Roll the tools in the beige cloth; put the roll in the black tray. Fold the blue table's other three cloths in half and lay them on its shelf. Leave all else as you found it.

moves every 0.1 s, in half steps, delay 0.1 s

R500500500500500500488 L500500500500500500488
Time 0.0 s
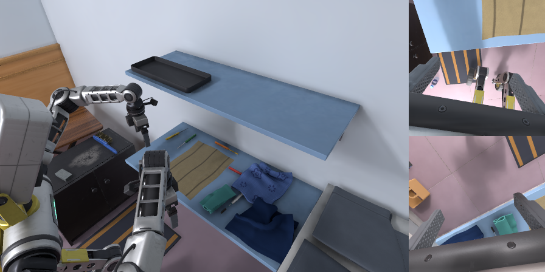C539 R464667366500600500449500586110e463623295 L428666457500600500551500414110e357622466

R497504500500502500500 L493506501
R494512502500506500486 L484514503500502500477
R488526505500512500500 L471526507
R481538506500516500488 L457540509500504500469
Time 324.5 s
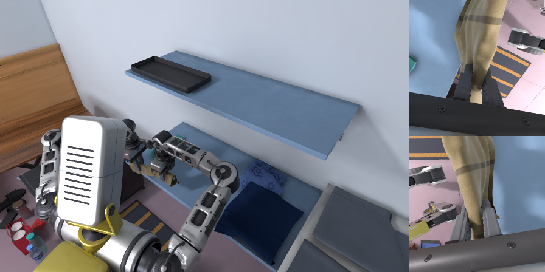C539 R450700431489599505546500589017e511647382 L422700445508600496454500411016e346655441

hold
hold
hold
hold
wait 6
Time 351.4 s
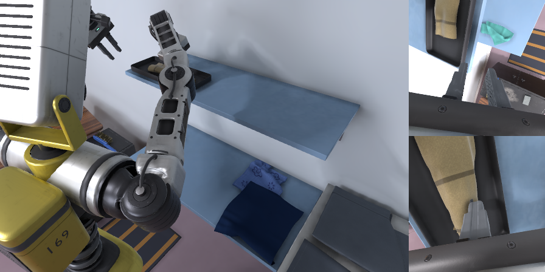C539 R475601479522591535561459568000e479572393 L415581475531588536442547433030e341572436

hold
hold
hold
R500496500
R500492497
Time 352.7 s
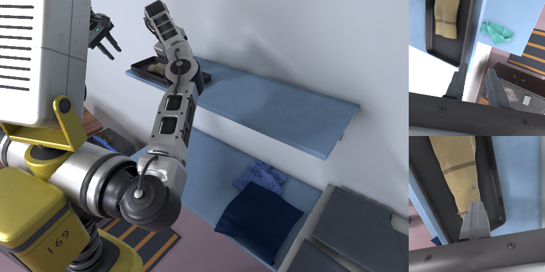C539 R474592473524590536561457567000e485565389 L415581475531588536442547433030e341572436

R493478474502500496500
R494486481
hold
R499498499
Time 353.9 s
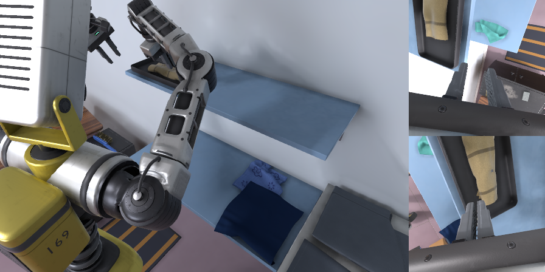C539 R466588459524591534562458566006e493560385 L414585472528591532436542436027e340572435

R451510442490506509500 L490536480492518515500
R456512448490506509503e500492494 L491536481493518517500
R466516461491506508500e500492494 L493536483493518517500
R478520472491508508500e500494497 L494534484492520512500
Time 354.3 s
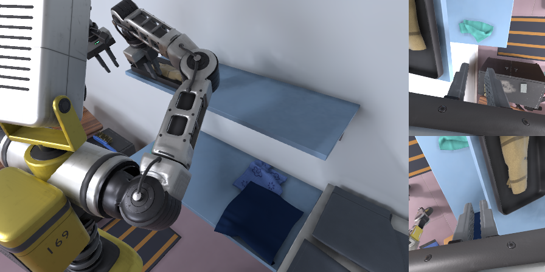C539 R455590447519594528567466566011e494559384 L411593468520595523423530444027e339574436

R483528478490508509500e503502500 L497536487494524511500
R487536479488510511503 L497542487494526511497
R490544480488512511500 L497544487492528512500
R490550480488514511500 L497546487492530512500
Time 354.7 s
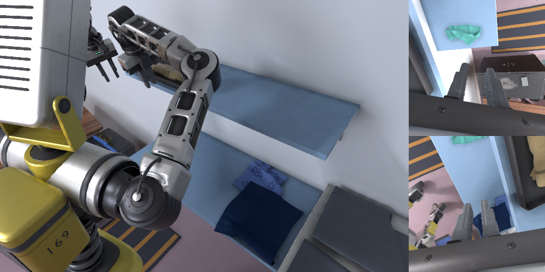C539 R451596441515597520574476563014e495560384 L410601465514598515412520457024e339577437

R491556481488514511500 L498546486492532512500
R494558481488512511503 L498546486492532512500
R495556483488512511500 L499544487492530512500e504510504
R495552483488512511500 L499540490492526509500e507506505
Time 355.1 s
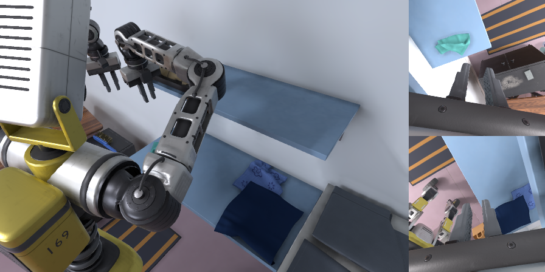C539 R449608436508599510581488557017e499566385 L410611462508599507403509479024e340580438

R497546487490510509500 L501534492494522508500
R498538489494508508503 L501530492495520507500
R499528493496506504500 L500520494497514505500
R499518496497504503500 L499512496498508504500
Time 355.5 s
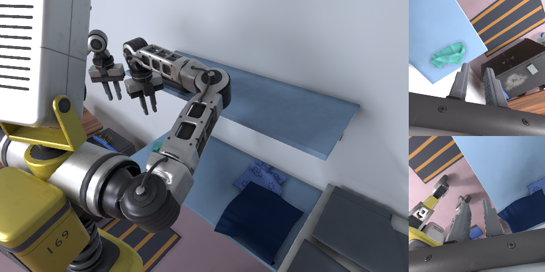C539 R448619433502600502586498551020e502573386 L410619460501600501400501497024e342582439

L499506499
R501502499
L500500500500500500500
R500500500
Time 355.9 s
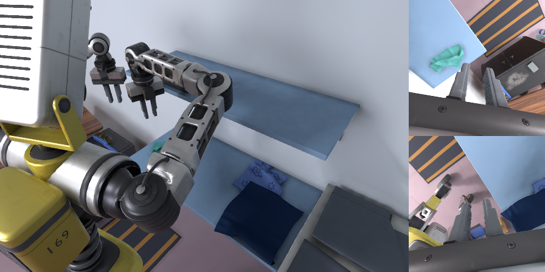C539 R448621433500600500587500549020e503574387 L409621459500600500400500501024e342583439

hold
R500504500 L500504500
R500512500e500512500 L500510500e500510500
R500520500e500522500 L500520500e500520500
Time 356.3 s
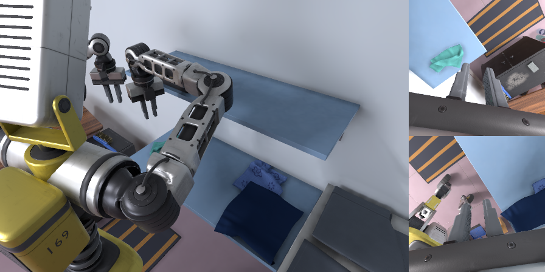C539 R448622433500600500587499549020e503574387 L409622459500600500400500501024e342583439

R500528500e497530500 L500528500e500528500
R500534500e499536499 L500534500e500536500
R500540500e500542500 L500540500e500542500
R500546500e501544501 L500548500e500544500
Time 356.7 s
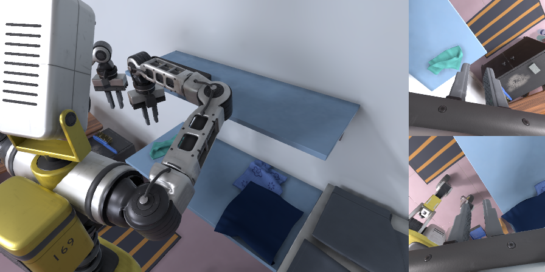C539 R448629433500600500587499549020e503581386 L409629459500600500400500501024e342589439

R500552500e501546501 L500554500e497544500
R500546500e500542500 L500546500e500542500
R500544500e500542500 L500542500e500542500
R500542500e500542500 L500540500e500542500
